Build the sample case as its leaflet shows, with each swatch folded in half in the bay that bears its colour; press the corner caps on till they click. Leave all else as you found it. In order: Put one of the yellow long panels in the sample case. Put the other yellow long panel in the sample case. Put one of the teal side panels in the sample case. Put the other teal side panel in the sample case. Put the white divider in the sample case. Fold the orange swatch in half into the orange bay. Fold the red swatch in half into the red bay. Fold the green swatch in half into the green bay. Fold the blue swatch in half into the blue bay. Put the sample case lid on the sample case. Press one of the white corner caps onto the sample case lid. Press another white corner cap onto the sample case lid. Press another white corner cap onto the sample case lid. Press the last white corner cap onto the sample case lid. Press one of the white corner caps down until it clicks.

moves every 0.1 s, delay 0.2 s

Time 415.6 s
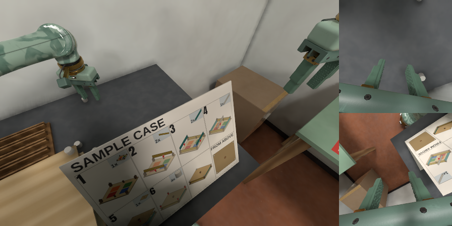C552 R572554309501600499403501476052e624505260 L423603350500600498401500510042e387541288 E500552

L465509528501486500500
L466510528501487501500
L474515522501490501500
L483520515501493501500
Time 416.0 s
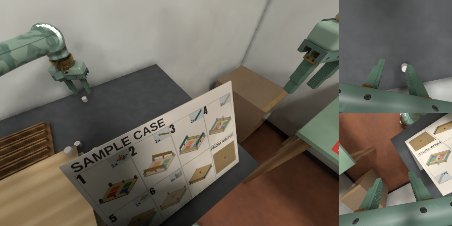C552 R572554309501600499403501476052e624505260 L408607362500600498400500490042e393544292 E500552

L491520508
L497517503
L500510501
L501503500500500500500
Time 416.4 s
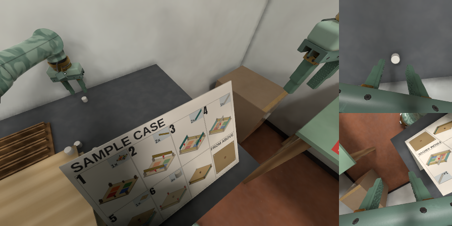C552 R572554309501600499403501476052e624505260 L399615369500600499402499479042e403548298 E500552

hold
hold
L500502500
L500505501
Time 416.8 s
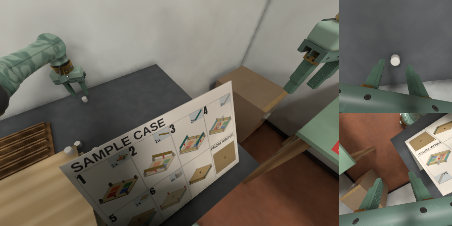C552 R572554309501600499403501476052e624505260 L399618369500600499402499479042e405550299 E500552

L500508501
L500510501501500500500
L500512501
L500512500
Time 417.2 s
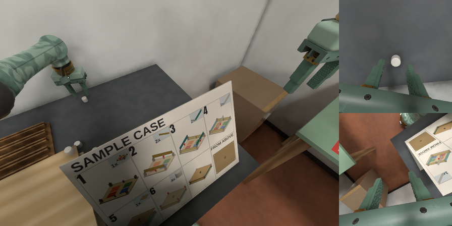C552 R572554309501600499403501476052e624505260 L399620370500600499402499479042e407551300 E500552

L500511500
L500510500
L500508499
L500505499
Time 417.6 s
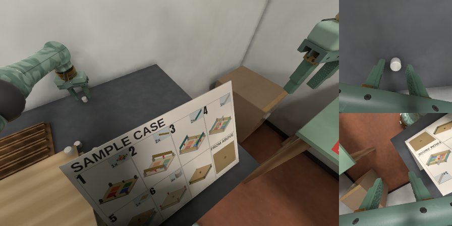C552 R572554309501600499403501476052e624505260 L399625370500600500402500479042e411553301 E500552

hold
hold
L500500500
hold
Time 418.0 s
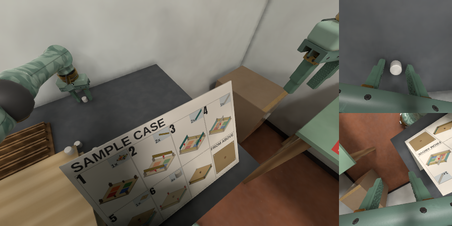C552 R572554309501600499403501476052e624505260 L399627370500600500402500479042e414555301 E500552

hold
L500499499500500500460
L500499499500500500460
L500499499500500500472
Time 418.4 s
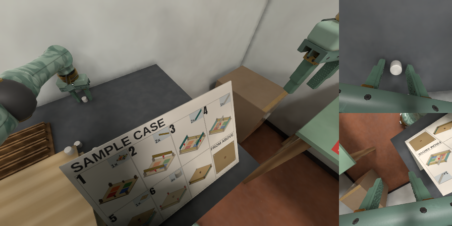C552 R572554309501600499403501476052e624505260 L399628370500600500402500479042e415555301 E500552

hold
hold
hold
L499490500
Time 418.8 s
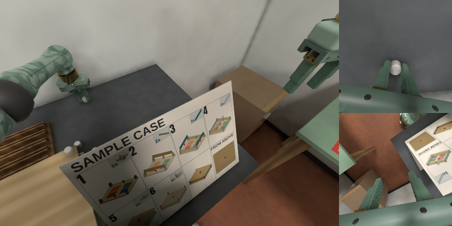C552 R572554309501600499403501476052e624505260 L399627370500600500402500479021e413555301 E500552

L499480500
L500468500
L500460498
L496459489500498500500e465477485
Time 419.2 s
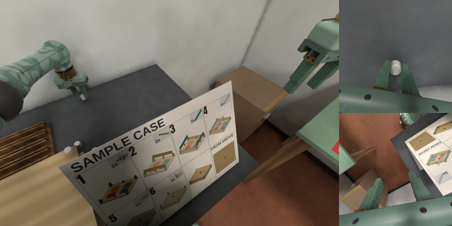C552 R572554309501600499403501476052e624505260 L399622370499600500402499479021e409553300 E500552

L490463478500496500500e456478477
L484475466499493499500e453484468
L481486458499491499500
L481492456499491499500
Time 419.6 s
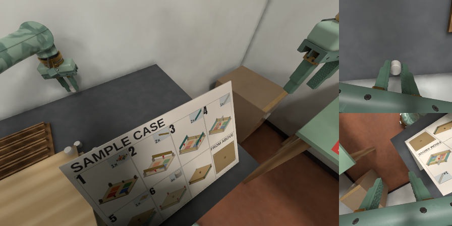C552 R572554309501600499403501476052e624505260 L396606364499600501403499475021e395544293 E500552

L480493455499491500500
L480494455499491500500
L480494455499491499500
L479494456499491499500
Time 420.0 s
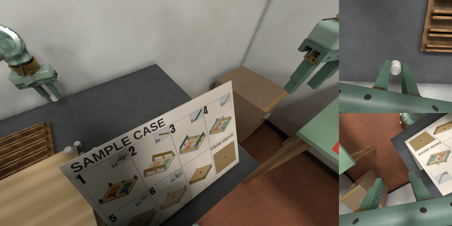C552 R572554309501600499403501476052e624505260 L388602346499600500407499462021e376540277 E500552

L479494456499491500500
L480493456499491500500
L480493456499491500500
L480495455499491500500
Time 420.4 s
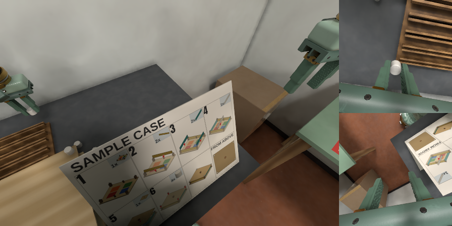C552 R572554309501600499403501476052e624505260 L379599327499600500413499450021e366538258 E500552

L480496455500491499500
L481497455500490499500
L481498455499488500500
L482500454499488500500
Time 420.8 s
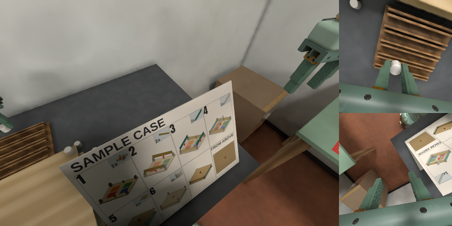C552 R572554309501600499403501476052e624505260 L371597308500600500421500439021e361537239 E500552

L482500454499488500500e503500455
L482500454500488500500
L483501455500489500500
L483501455499489500500
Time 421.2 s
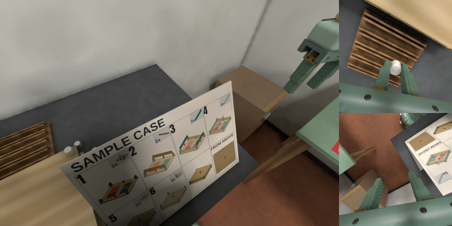C552 R572554310501600499403501476052e624505260 L363597289499600499433499426021e361536219 E500552

L482500455499488500500e514499459
L482500455500488500500e516501461
L483500456500489500500e517501464
L485500459500490500500e517499469
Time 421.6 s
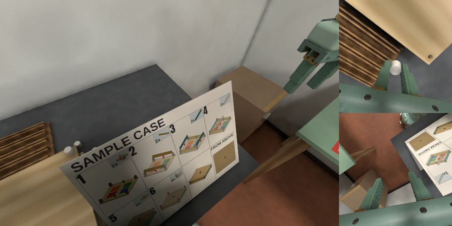C552 R572554309501600499403501476052e624505260 L355597270499600499447499415021e366535201 E500552

L487501464499491500500e515500475
L490504475499493500500
L494507486
L497505494500499500500
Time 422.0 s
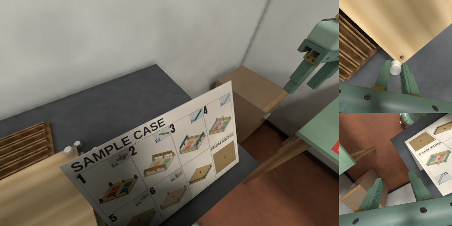C552 R572554309501600499403501476052e624505260 L349598254500600499459499409021e373536187 E500552

hold
hold
L501500500
hold
L500502499
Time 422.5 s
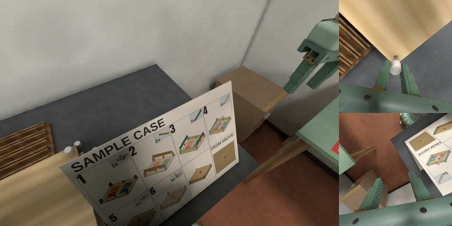C552 R572554310501600499403501476052e624505260 L348599251500600499461499408021e374536184 E500552

L500504499500499500500
L499507499
L499510499
L500510499
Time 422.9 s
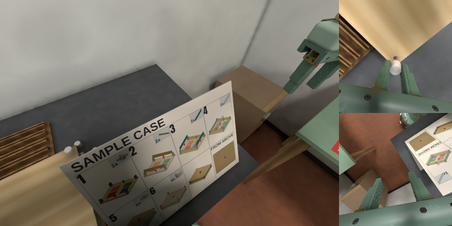C552 R572554310501600499403501476052e624505260 L348601251500600499462499408021e374537184 E500552

L500509500
L500507500e499505502
L500505500e500504500
Le500502500
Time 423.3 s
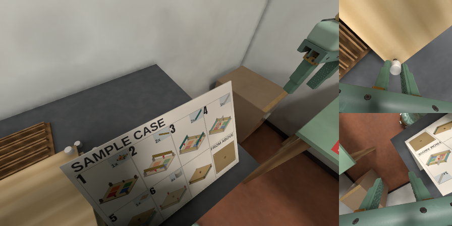C552 R572554310501600499403501476052e624505260 L348605251500600499462499408021e374538185 E500552

L500501499
hold
hold
L500500500
L500501500
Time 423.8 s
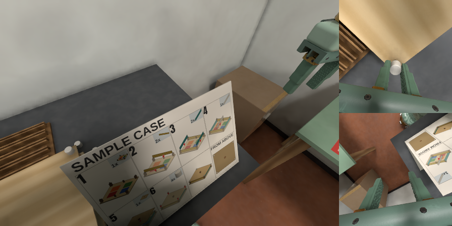C552 R572555310501600499403501476052e624505260 L348606251500600499462499408021e374539185 E500552

L500503500
L500504500
L500504500500500499500
L500505500
L500505500
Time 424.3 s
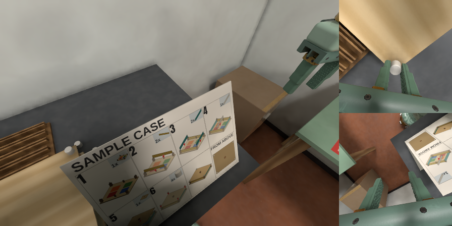C552 R572555310501600499403501476052e624505260 L348608251500600499462499408021e374540185 E500552

L500504500
L500502500
L500502500
hold
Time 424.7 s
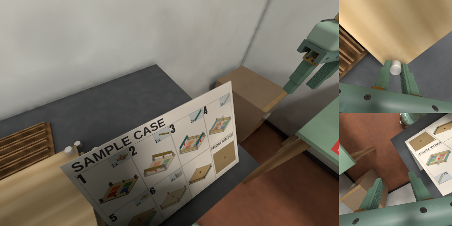C552 R572555310501600499403501476052e624505260 L348610251501600499462499408021e374540185 E500552

hold
L500503500
L500504500
L500506500e500505501
L500507500e500506501
L500508500
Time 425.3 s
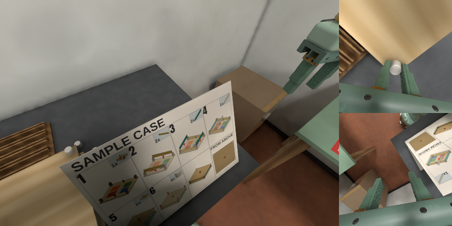C552 R572555310501600499403501476052e624505261 L347610251500600499462499408021e374540186 E500552

L500509501
L500511501
L500512501
L500512501
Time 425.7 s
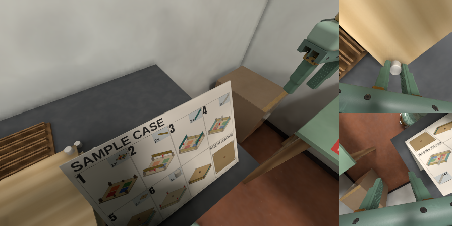C552 R572555310501600499403501476052e623505261 L347610251500600499462499408021e373541186 E500552

hold
hold
L500508501
L500505501
L500503501
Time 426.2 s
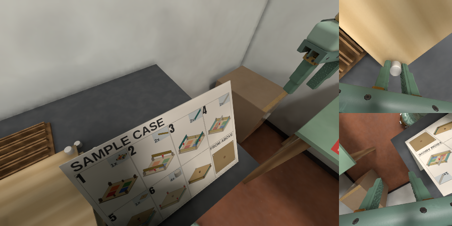C552 R572555310501600499403501476052e623505261 L347611251500600499462499408021e373541186 E500552

L500501501
L500499501
L500497501
L500496501
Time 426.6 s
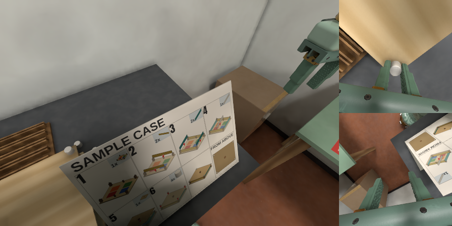C552 R572554309501600499403501476052e624505260 L347611251500600499462499408021e374541186 E500552

hold
hold
L500498501
L500499500500500500521
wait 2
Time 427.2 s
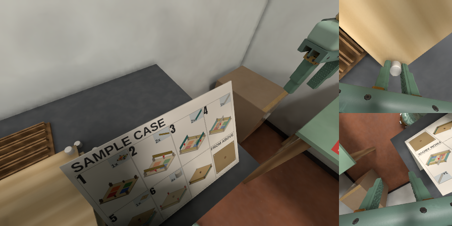C552 R572554309501600499403501476052e624505260 L348611251500600499462499408021e374540185 E500552

hold
hold
hold
L500494500e501502499
L500487500
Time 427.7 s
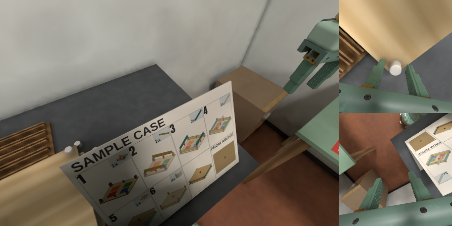C552 R572554310501600499403501476052e624505260 L348610251501600499462499408042e374540186 E500552

L500479500
L500474499
L500473499e501490498
L500475500e501492498
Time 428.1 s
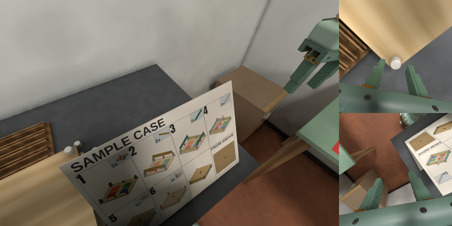C552 R572554309501600499403501476052e624505260 L348604251500600499462499408042e374538185 E500552

L500481500
L500487499
L500493500
L500497500
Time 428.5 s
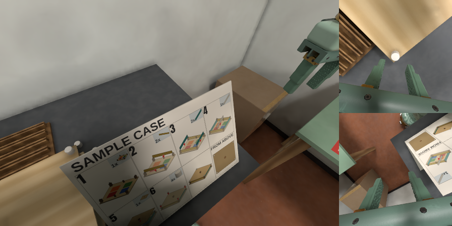C552 R572554310501600499403501476052e624505260 L347594251501600499462499408042e375535184 E500552

hold
hold
B498501500
B494504499
B487507497
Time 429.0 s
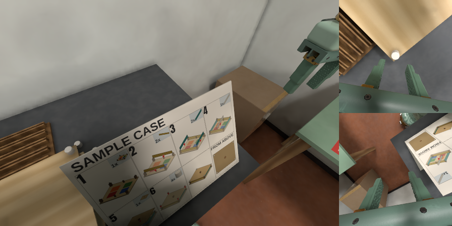C552 R572554309501600499403501476052e624505260 L347593251501600499462499408042e375533184 E500552

B479511495
B472515494
B467519493
B462521492
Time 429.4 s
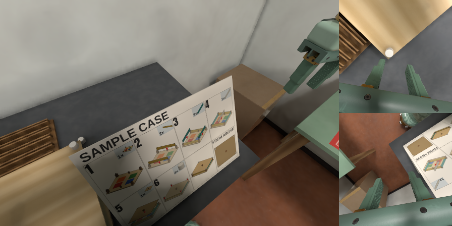C552 R572555309501600499403501476052e625505262 L347593251500600499462499408042e375533185 E500552

B458523491
B455525490
B454526490
B453526490
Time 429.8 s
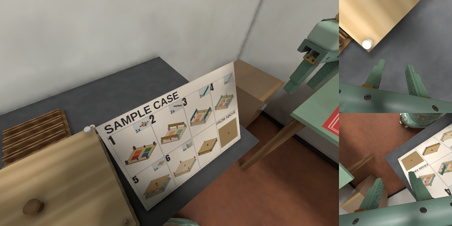C552 R572554309501600499403501476052e625505263 L347593251501600499462499408042e376533186 E500552

B453526490
B455525490
B459523491
B463521492
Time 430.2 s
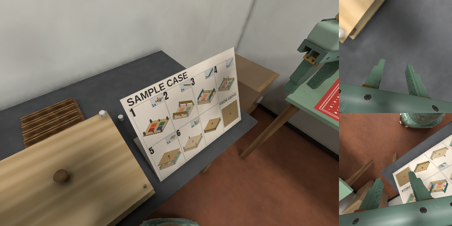C552 R572554310501600499403501476052e625505263 L347593251501600499462499408042e376533187 E500552

B467518493
B473515494
B480511496
B486507497
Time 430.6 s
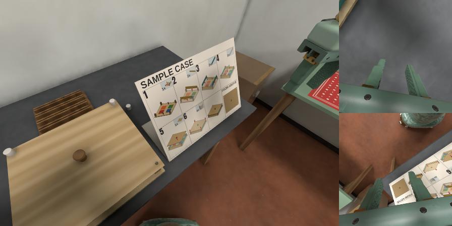C552 R572554310501600499403501476052e625505262 L348593251501600499462499408042e376533186 E500552

hold
hold
hold
hold
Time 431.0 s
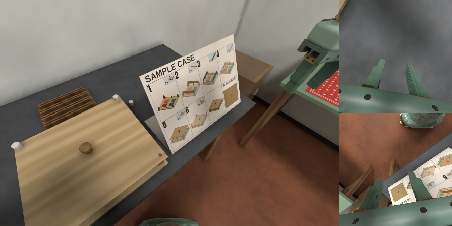C552 R572554310501600500403501476052e624505261 L348593251501600499462499408042e375533185 E500552

hold
L506500506500503500500
L513500516500508500500
L521500526500512500500
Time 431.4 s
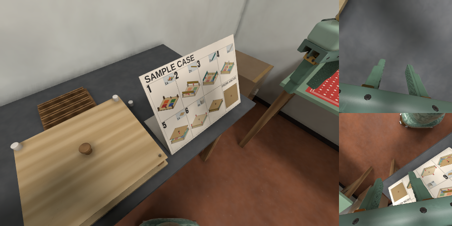C552 R572554310501600499403501476052e624505260 L348593251501600499462499408042e375533185 E500552

L526499532500515500500e487502521
L530499536500517500500e485504526
L532500538501518500500e485503529
L532500538501519500500e485502534
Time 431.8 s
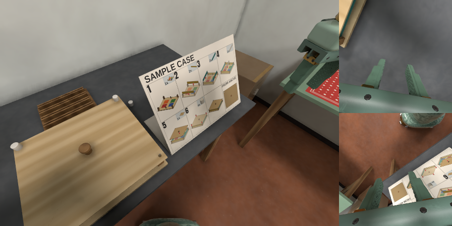C552 R572554309501600499403501476052e624505260 L357593263500600498445499417042e371533191 E500552

L532500538500519500500e485503538
L532500538500519499500e487503543
L532500538500518499500
L532500538500518500500
